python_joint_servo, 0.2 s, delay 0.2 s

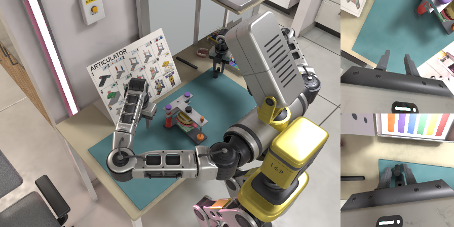R joints 91 46 -111 68 -82 71 90, 533 -349 30, 0 0 -100, -94 -35 0, 34. L joints 90 54 -82 106 92 -97 -10, 432 237 166, 0 0 -100, -89 -46 0, 40. Torso joints 382. Base. Camera -203 657 1138, 48 -43 -77, -67 -74 -1
right.servo_j([1.580, 0.802, -1.941, 1.179, -1.423, 1.243, 1.567])
right.gripper.move(0.034)
left.servo_j([1.566, 0.940, -1.434, 1.852, 1.605, -1.698, -0.182])
left.gripper.move(0.040)
torso.move(0.382)
base.move(0.000, 0.000, 0.000)

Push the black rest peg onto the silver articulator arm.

right.servo_j([1.579, 0.809, -1.938, 1.185, -1.422, 1.236, 1.565])
right.gripper.move(0.000)
